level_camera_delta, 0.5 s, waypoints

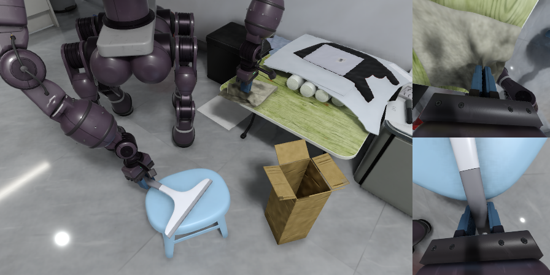R -226 837 578, 26 95 -16, -54 1 -84, 26. L 159 716 969, -2 100 1, -59 0 -81, 4. Camera 1053, -1 72 69, 100 1 0

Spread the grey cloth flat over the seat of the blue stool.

R500500500500500500474 L500500499499500499496
